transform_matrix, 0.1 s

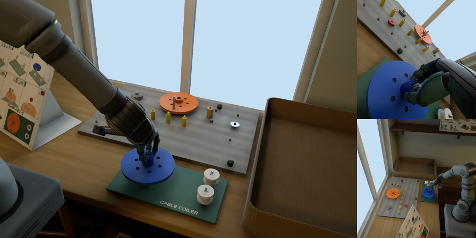R 330 -243 89, 0 -1 -100, 100 -5 0, 22, tips 13 21 105, 20 55 105, 5 56 106. Base. Camera -211 -500 613, 78 26 -56, 34 -94 4
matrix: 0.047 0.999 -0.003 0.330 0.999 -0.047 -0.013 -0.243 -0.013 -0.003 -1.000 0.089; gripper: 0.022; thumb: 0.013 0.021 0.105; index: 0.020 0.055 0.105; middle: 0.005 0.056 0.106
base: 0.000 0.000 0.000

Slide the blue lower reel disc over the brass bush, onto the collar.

matrix: 0.048 0.999 -0.004 0.330 0.999 -0.048 -0.015 -0.243 -0.015 -0.003 -1.000 0.057; gripper: 0.007; thumb: 0.014 0.036 0.101; index: 0.019 0.048 0.103; middle: 0.005 0.047 0.103
